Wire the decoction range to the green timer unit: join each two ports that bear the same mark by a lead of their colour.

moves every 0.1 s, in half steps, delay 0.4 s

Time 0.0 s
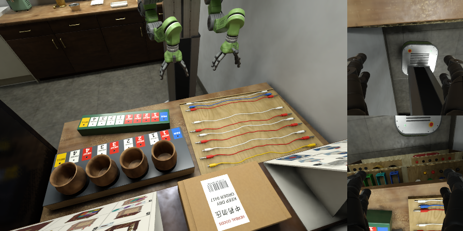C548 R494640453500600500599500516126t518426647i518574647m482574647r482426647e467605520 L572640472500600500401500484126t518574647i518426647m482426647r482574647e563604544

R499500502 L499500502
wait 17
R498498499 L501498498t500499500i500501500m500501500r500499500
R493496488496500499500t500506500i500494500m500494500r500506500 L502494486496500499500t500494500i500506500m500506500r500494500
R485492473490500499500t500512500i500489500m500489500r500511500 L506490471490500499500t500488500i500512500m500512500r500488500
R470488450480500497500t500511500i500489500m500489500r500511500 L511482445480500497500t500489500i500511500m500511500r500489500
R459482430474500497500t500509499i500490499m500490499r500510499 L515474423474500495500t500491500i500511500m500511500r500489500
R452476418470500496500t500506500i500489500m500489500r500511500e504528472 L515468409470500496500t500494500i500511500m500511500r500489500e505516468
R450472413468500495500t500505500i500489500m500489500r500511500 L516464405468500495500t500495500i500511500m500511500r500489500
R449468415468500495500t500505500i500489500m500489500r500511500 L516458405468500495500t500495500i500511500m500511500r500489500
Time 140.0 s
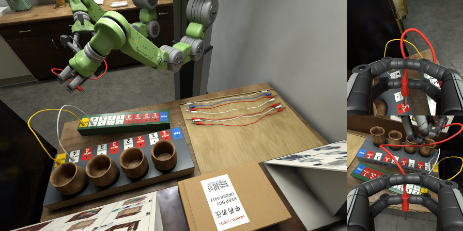C548 R412585406521564426410484460000t518495629i518505629m482511628r482489628e431597499 L407585363422562490507524597000t518505629i518496629m482489628r482511627e492594418

hold
hold
hold
R501500502 L501500502
R511506499498502499500 L507506498501498502500
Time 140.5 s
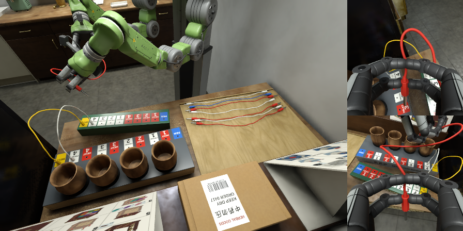C548 R411585406521564426410484460000t518495629i518505629m482511628r482489628e431597499 L407585364422562490507524597000t518505629i518496629m482489628r482511627e492595418

R521514493495502496500 L515512490500496506500
R540524484491504495500 L527524478501492511500
R554536478487508494500 L538538467503490513500
R568548471484510491500 L549550458505486518500
R576556467480510488500 L557556452507484521500
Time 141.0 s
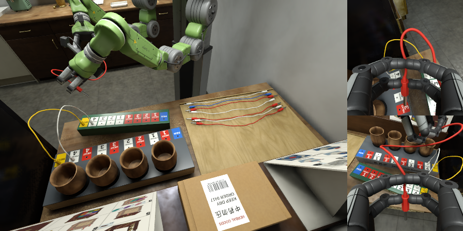C548 R413587405521563425409484461000t518495629i518505629m482511628r482489628e432599499 L408586363421561489505524597000t518505629i518496629m482489628r482511627e493596418

R573562469479510488500i500467467 L557562452506484523500
R566564473477512487500 L550564456506482524500
R549568481475514487500 L538570467505480526500
R532572488473514486500 L527574478505478526500
R516578496471514486500e525574557 L516580488506478529500e519536528
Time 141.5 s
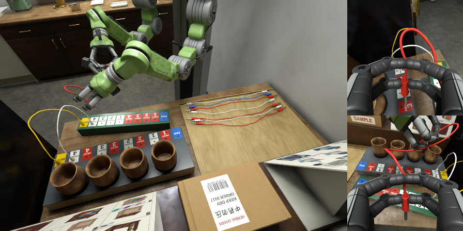C548 R430599397519550415405487471000t518495629i518505629m482511628r482489628e443615506 L420599351414548482490519598000t518505629i518496629m482489628r482511627e504610420

R506580502471514486500 L505580495506478531500
R499574502473514486500 L494574498504478528500
R497562495475512487500 L483562495503480526500
R496548484478510490500 L461548489502486521500
R497534474483506495500 L444536484500492516500
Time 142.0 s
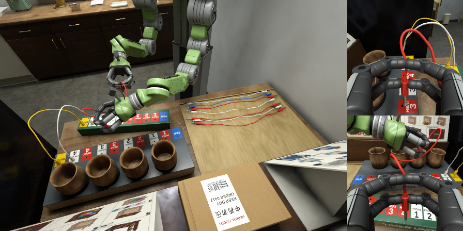C548 R437619393512527404401494485000t518495629i518505629m482511628r482489628e451633521 L426619344410528468469508595000t518505629i518496629m482489628r482511627e513625432

R502518465486502498500 L425518479496496513500i500533468
R503510459488502499500 L415510478495498511500
R503504461492500500500 L419504479496498507500t500477480i500533467
R503504468494500500500 L430500484496500505500
R502500478494500500500 L449498490496500505500r500468473
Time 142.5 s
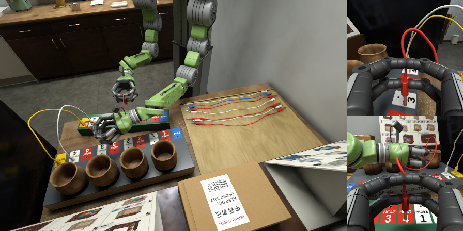C548 R437630388507509401400499493000t518495629i518505629m482511628r482489628e453639524 L415630340410512458458500591000t518505629i518495629m482489628r482511627e510630433

R504500487 L468498495t500477479
R502498494 L485498500
hold
hold
hold
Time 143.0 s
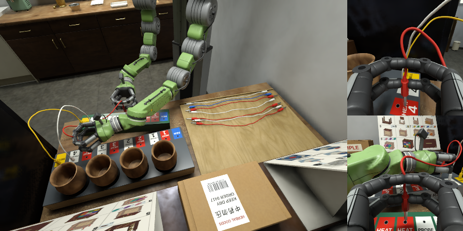C548 R437631380507503400400499493000t518495629i518505629m482511628r482489628e452639517 L399632336410506458458501591000t519505630i518495630m482489628r482511627e500626426

L499498502
hold
hold
hold
R501510498 L500508492
R502520492 L502520480
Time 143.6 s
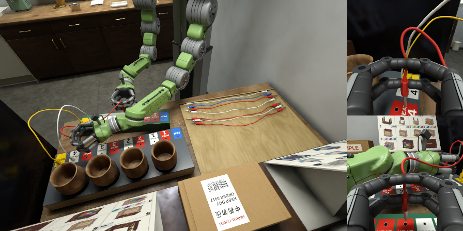C548 R437631379507503400400499493000t518495629i518505629m482511628r482489628e451639516 L398632335410506458457501590000t519505630i518495630m482489628r482511627e500626425

R505526489 L500524477499500502500
R505524491 L501522482
R503518497 L500516492
R501510502 L502508501
R501508504 L501506504
R501508504 L501508504
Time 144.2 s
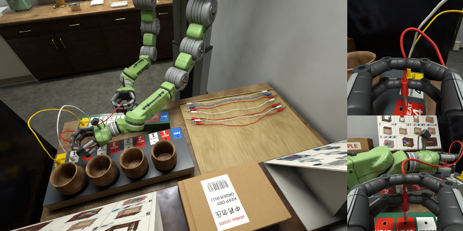C548 R438635377507503400400499493000t518495629i518505629m482511628r482489628e451640515 L398636332410506458458501591000t519505630i518495630m482489628r482511627e498625421

R501510502 L501510502
R499514502 L501512502501500498500
R500510500 L503510503501500496500
R501508502 L505508505501500496500
R501504502 L505504505
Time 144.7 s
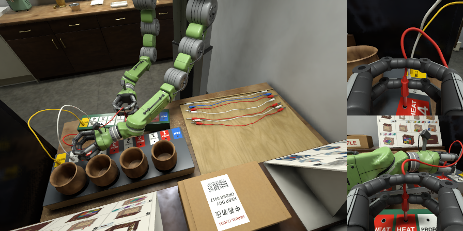C548 R438639377507503400400499493000t518495629i518505629m482511628r482489628e451641515 L398639331410506458458501591000t519505630i518495630m482489628r482511627e498625421

hold
hold
hold
hold
R501508502 L501508502501500498500
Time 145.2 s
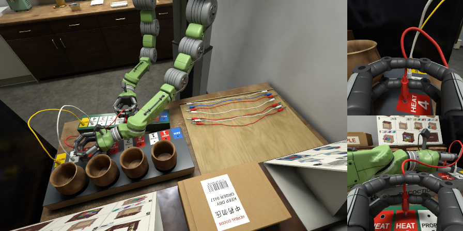C548 R438641377507503400400499493000t518495629i518505629m482511628r482489628e451642515 L399642331410508458458501591000t519505630i518495630m482489628r482511628e498625421

R501516502 L501518502
R501524502 L501526502
R499532502500500500500 L501532502501500496500
R500532500 L499532502r500467473
R499540502 L501540502503500497500
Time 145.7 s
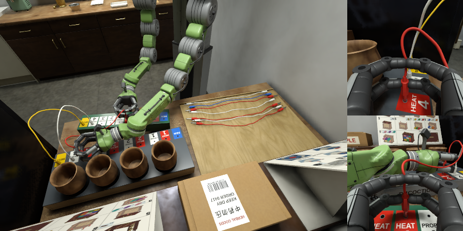C548 R438642377507503400400499493000t518495629i518505629m482511628r482489628e451642515 L399642331410508458458501591000t519505630i518495630m482489628r482511628e498625421

R500544500 L500540500502500499500
R500532500500500500500 L500532500502500501500
R502532501500498500500 L501530502499500502500
R500530500500498500500 L500530500499500504500
L500530500
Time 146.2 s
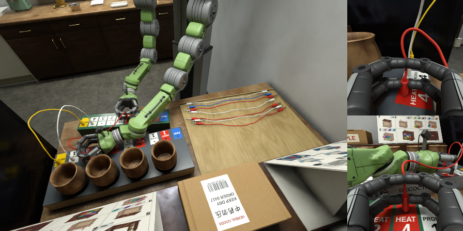C548 R438646377507502400400499493000t518495629i518505629m482510628r482489628e451644514 L399647331410509458458502591000t519505630i518495630m482489628r482511628e497625419

R500530500502500499500 L500530500502500501500
hold
hold
R500514500 L500514500
R500500500 L500500500
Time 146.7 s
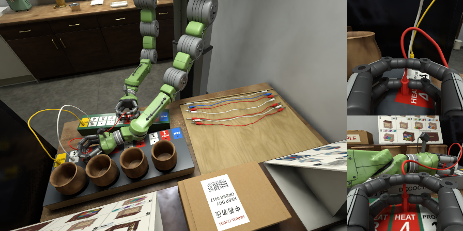C548 R438646377507499400400498493000t518495629i518505629m482511628r482489628e451644514 L399647331410505457457502590000t519505630i518495630m482489628r482511628e497625419

R501496498 L500494500
R502494501 L500492500
R502494501m500468473r500533473
hold
hold
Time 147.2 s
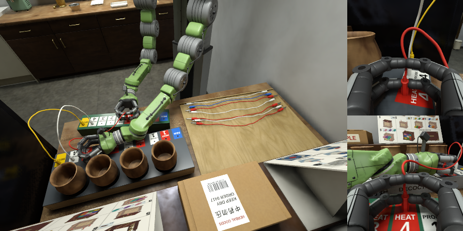C548 R438646377507501400400499493000t518495629i518505629m482510628r482489628e451644515 L399647331410506457457502590000t519505630i518495630m482489628r482511628e498626420

Lt500480484i500531473m500531478r500470479
R501498502 L501494502t500498504i500511499m500512502r500488502
R501500502 Lt500526515i500477514m500480516r500520517
R499504502 L499496502t500538515i500463514m500468516r500531516
R499506502m500467472 L505496504t500540509i500455511m500460511r500539511
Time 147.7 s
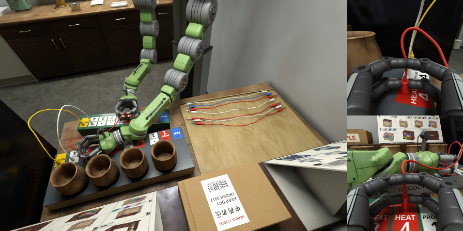C548 R438646377507501400400499493000t518495629i518505629m482511628r482489628e451644515 L399647331410506457457501590000t519505630i518495630m482489628r482511628e498626421

R499508502 L523498513t500519502i500474504m500478504r500522504
L548496522t500504500i500490501m500493501r500508501
L565494529500500500500m500501500r500499500
L580496533502500499500t500499500
L590496536502500499500t500499500i500504500m500503500r500497500
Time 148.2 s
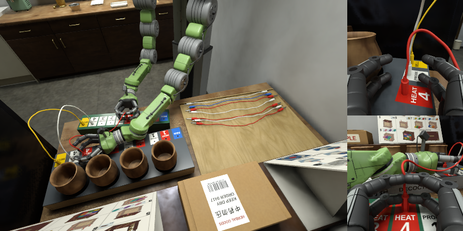C548 R438646377507500400400499493000t518495629i518505629m482510628r482489628e451644515 L400646332410506457457501590071t519545647i518458647m482456647r482544647e500628422

L595498537503500497500t500491500i500516499m500515499r500485499
L596498535t500501500i500499500m500500499r500500499
L595494533501502496500i500495500r500504500
Re500500500 L593488532504502495500e541520547
L592476528504500493500
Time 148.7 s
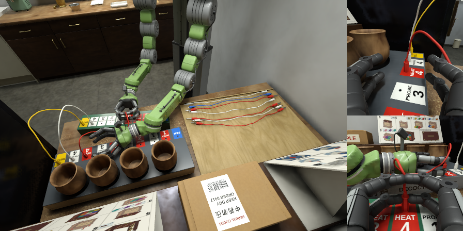C548 R438646377507500400400499493000t518495629i518505629m482511628r482489628e451644515 L420646340410508457457500590073t519545647i518456647m482455647r482545647e514637436

L587470524505500491500
L572470518503502490500
L553478513502502492500
L527488506
L510496503
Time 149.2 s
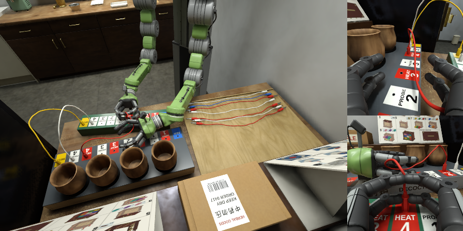C548 R438646377507500400400499493000t518495629i518505629m482511628r482489628e451644515 L444643348411514457457500590075t519546647i518454647m482455646r482546647e524641449

hold
hold
hold
hold
L498498501
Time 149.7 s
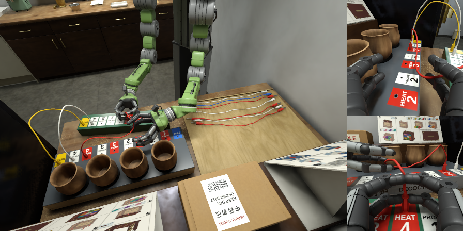C548 R438646377507500400400499493000t518495629i518505629m482511628r482489628e451644515 L454639350411519458458501591076t519546647i518454647m482454646r482546647e526641450

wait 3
R501506502t500520486i500469474m500470479r500530479 L499490502501502498500
Rt500502505i500490500m500488502r500512502 L499478502500504494500
R501504502t500474516i500525516m500520517r500480517 L498462501496508491500
R501500504t501462515i500538514m500532516r500469516 L498452501496510486500
R499494510t501461509i500544510m500540511r500461511 L498444499496512484500
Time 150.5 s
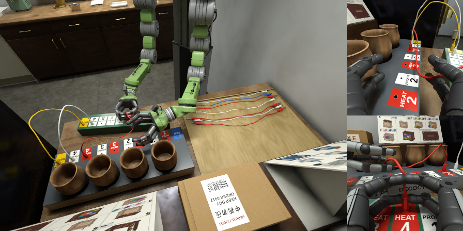C548 R438646377507500400400499493000t518495629i518505630m482511628r482489628e451644515 L453638350411519459458501591076t519546647i518454647m482454646r482546647e526640450

R498492529t500482502i500525503m500522503r500478503 L499438502496512484500
R499484556502500501500t500496500i500509500m500507500r500492500 L500430506496514484500
R497474578506500500500 L498422508495516482500
R496462588513500499500t500500499r500501500 L495420511493516479500e485462434
R496450582518498503500t500499500e517482559 L488420513494516477500e481458436
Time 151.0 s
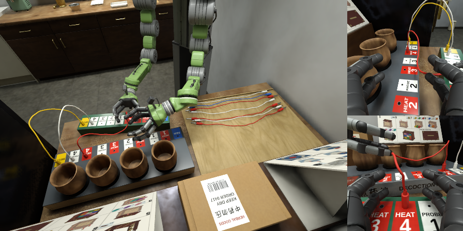C548 R438646380507501400400499493076t519453647i518546647m482547647r482453647e452644518 L453627350410528466467508594076t519546647i518454647m482454646r482546647e524636443

R499430554521494506500 L473428523495516480500
R501416527524490509500 L457442536497514482500
R502398507528486512500 L445446547496514484500
R501392502529486516500 L439450554496512484500
R498392501529486516500 L439452554496512486500
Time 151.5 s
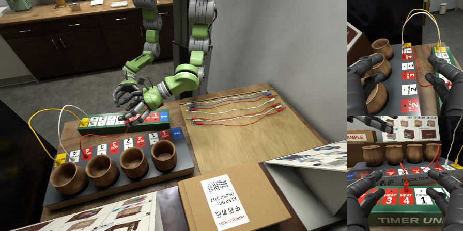C548 R437635399509514401400498491076t519454647i518546646m482546647r482454647e455641533 L450607354413543477483517597076t519546647i518454647m482454646r482546647e520626429

R492398508527486514500 L444454553497510487500
R470410517523486513500 L452460547497510489500
R447428527521488512500 L458468540496508491500
R428444534520490510500 L463476535498506493500
R416450539516492509500 L466478532498506493500
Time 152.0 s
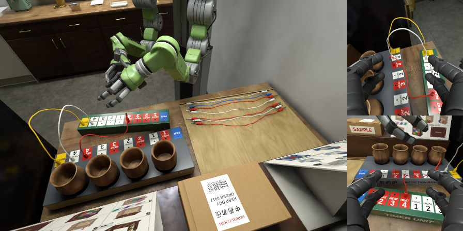C548 R437609400517538409403489477077t519454647i518546646m482546647r482454647e449629516 L435595366417554484495522598076t519546647i518454647m482454646r482546647e510616425

R409454541514492508500 L469480531500506494500
R409456541514492508500 L471482529499504496500
R411456542514494508500 L472482527497504495500
R416458539514494508500 L474482526497504495500
R435466532510494507500 L479484521499504496500
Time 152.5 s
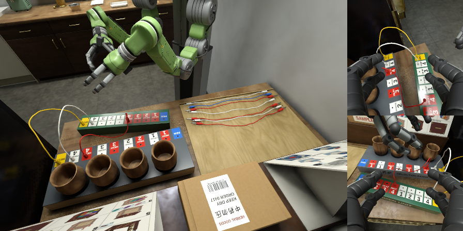C548 R418594408521554418407486467077t519454647i518546646m482546647r482454647e436614505 L425589375420559488503523597076t519546647i518454647m482454646r482546647e502610425

R456476523507496504500 L487490517
R478488512 L495494509
R495494505501500502500
hold
hold
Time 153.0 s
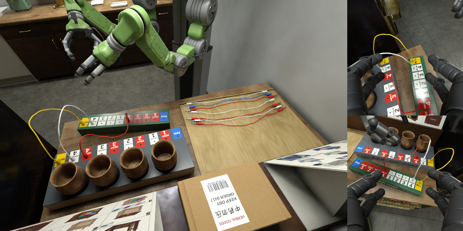C548 R399586417522563425410484460077t519454647i518546646m482546647r482454647e424600502 L418585380422562490507524597076t519546647i518454647m482454646r482546647e497606426

hold
hold
hold
R504500501 L501498502
hold
hold
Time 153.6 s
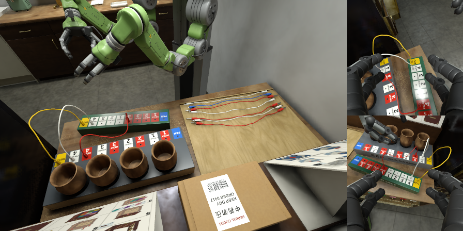C548 R398585417522564426410484460077t519454647i518546646m482546647r482454647e424599502 L418585380422562490507524597076t519546647i518454647m482454646r482546647e497606426

hold
B499501504
B494503517
B488507535
B481510552
B478512562
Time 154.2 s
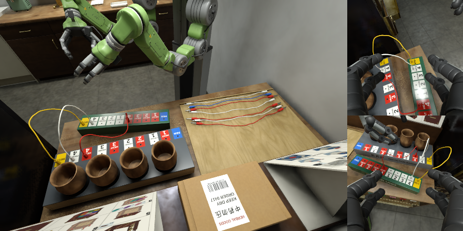C548 R398585417522564426410484459077t519454647i518546646m482546647r482454647e424599502 L419585380422562490507524597076t519546647i518454647m482454646r482546647e498606426

B476512566
B477512563
B481510554
B486507540
B493504522
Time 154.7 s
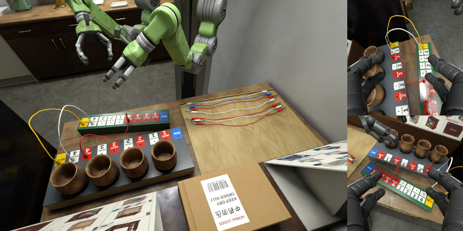C548 R429585403535564431419483444077t519454647i518546646m482546647r482454647e438599491 L455585371425562476489524596076t519546647i518454647m482454646r482546647e524606430

B497503512
B496505519
B490510536
B485515553
B481518563
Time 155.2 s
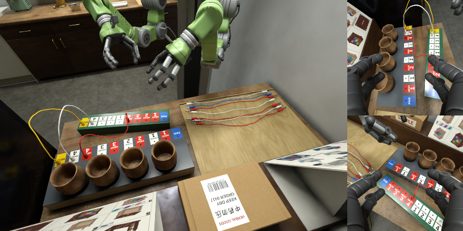C548 R450585397543564436427483434077t519454647i518546646m482546647r482454647e448599485 L480585368429562466477524594076t519546647i518454647m482454646r482546647e541606435

B480519566
B482518562
B485515552
B490510537
B495505518
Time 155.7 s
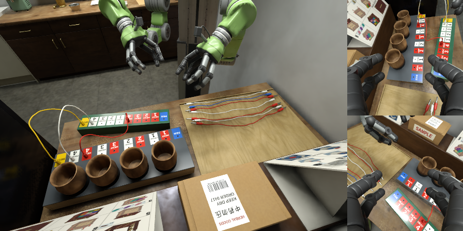C548 R485585390554564445440483421077t519454647i518546646m482546647r482454647e466599477 L520585368437562454459524588076t519546647i518454647m482454646r482546647e567606445

B498503512
B496508522
B493515540
B490521555
B488524564
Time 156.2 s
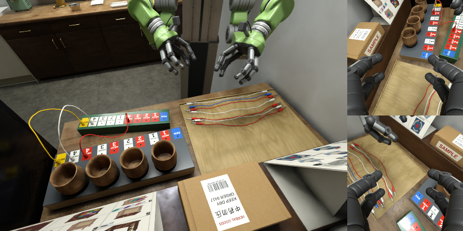C548 R507585389561564452450484415077t519454647i518546646m482546647r482454647e478599473 L544585371443562447449524583076t519546647i518454647m482454646r482546647e582606453

B487525566
B488523560
B491518547
B494511531
hold
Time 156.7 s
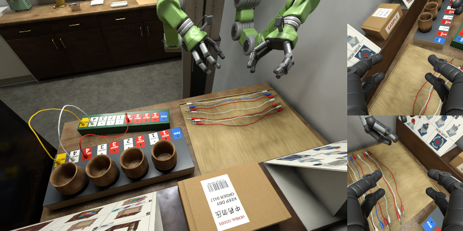C548 R547585390569564465468483407077t519454647i518546646m482546647r482454647e501599467 L587585380454562436434524571076t519546647i518454647m482454646r482546647e607606468

hold
L494500498501500498500
hold
hold
hold
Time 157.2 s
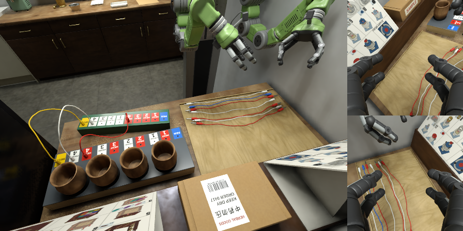C548 R564585394572564472477483404077t519454647i518546646m482546647r482454647e513599466 L606585388460562432428524565076t519546647i518454647m482454646r482546647e618606477

hold
hold
hold
R496502501 L498502501
R493512502501498504500 L502512507503502497500
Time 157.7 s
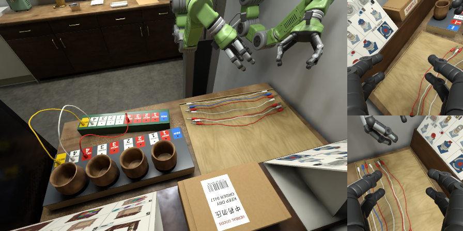C548 R565585394572564472477483404077t519454647i518546646m482546647r482454647e513599466 L606585388461562432428524565076t519546647i518454647m482454646r482546647e618605477

R486528504501496511500 L507526512507506491500
R476550506501494517500 L511550520512510487500
R463572506504492524500 L516572525516512482500
R455584504504490528500 L520584531519516478500
R451588505504490530500 L524586534521516477500
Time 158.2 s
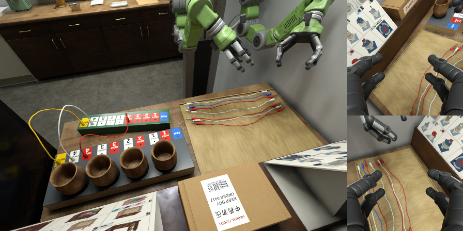C548 R563588394570566473479483404077t519454647i518546646m482546647r482454647e513600467 L606588388461565435430525567076t519546647i518454647m482454646r482546647e618606478

R447588504505490533500 L528586535522516475500
R445584503505490533500 L531584536522518475500
R441580502505488533500 L535582537522518475500
R439580502505488533500 L538580536522516475500
R435576501503490532500 L540576536522516473500
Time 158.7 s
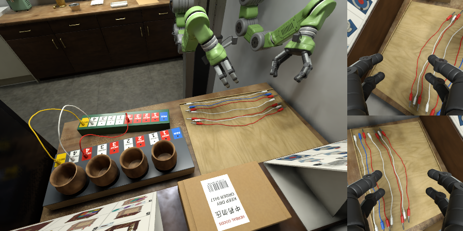C548 R551610395554582481491483402077t519454647i518546646m482546647r482454647e512603470 L612610396467581452444525579076t519546647i518454647m482454646r482546647e617610483

R434574500503490534500 L544574537522518473500
R434570500505488535500 L546568536522518475500
R434564498505488533500 L548564536522516475500
R435558496504490530500 L548560534522516475500
R438552497502492530500 L545552531521516477500
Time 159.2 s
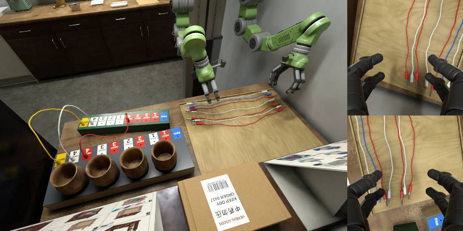C548 R534631394529595488506486401077t519454647i518546646m482546647r482454647e511608470 L623631406482595473464519591076t519546647i518454647m482454646r482546647e617613486

R452538499502494523500 L535538524516512482500
R469524500502494515500 L522524517510508488500
R485510500500496508500 L512510510
Re499462510 L505500505501500498500e496462513
Re501504498 Le493448517
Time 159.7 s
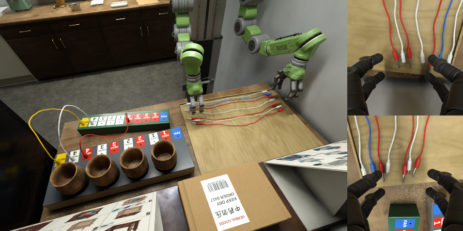C548 R517646393505600494517493402077t519454647i518546646m482546647r482454647e510614468 L635646414499600492480507598076t519546647i518454647m482454646r482546647e617616487

R499498504 L499498502
hold
hold
hold
hold
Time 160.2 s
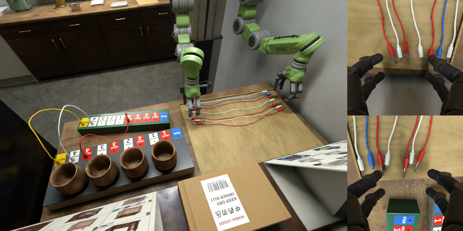C548 R515648393501600494519494402077t519454647i518546646m482546647r482454647e510616468 L637648416501600494481506598076t519546647i518454647m482454646r482546647e616610489

R501496502 L501498504
hold
L501498504
hold
hold
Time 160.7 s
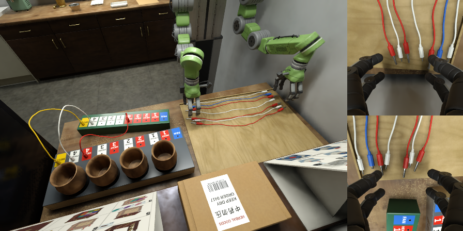C548 R515648393501600494519494402077t519454647i518546646m482546647r482454647e510616468 L637648415501600494481506598076t519546647i518454647m482454646r482546647e616611489

hold
R516514511512500501500 L494514507512500501500
R532530517524500505500 L489532511522500502500
R540544522529500506500 L487546511527500506500
R536548519526500505500 L489550511527498506500
R523546515516500502500 L492546508e500482484
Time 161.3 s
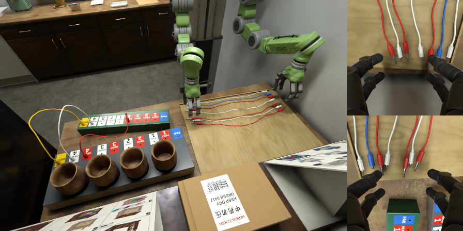C548 R516649394501600497519497402077t519454647i518546646m482546647r482454647e511615468 L636649416501600497481503598076t519546647i518454647m482454646r482546647e616610489

R508538508 L494538507506500502500e499498496
R500528506e500516500 L498528506e500510500
R497520503 L499520504
R500508494 L502508494
R502506486 L502504486
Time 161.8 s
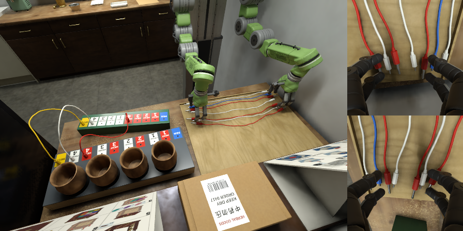C548 R524661398497599515519515403077t519454647i518546646m482546647r482454647e514613464 L634661418497599515481485597076t519546647i518454647m482454646r482546647e616607484

R505500474 L505502476m500498501
R506500471m500502500 L504502470
R507502467 L505500468m500495501
R507502467m500506500 L505502468
R507500467500500500500m500503500 L507502469m500494500
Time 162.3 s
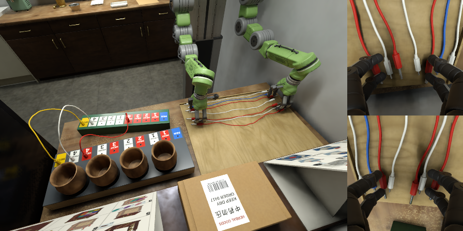C548 R524663395497599514519515403076t519454647i518546646m482543646r482454647e515614461 L634664416497599515481485597076t519546647i518454647m482458646r482546647e617608481

R507496469 L507496469m500497500
R506496471 L506496471
R506496471 L504498472
R506498473m500500501 L506498473
R505498474 L505498474m500501500
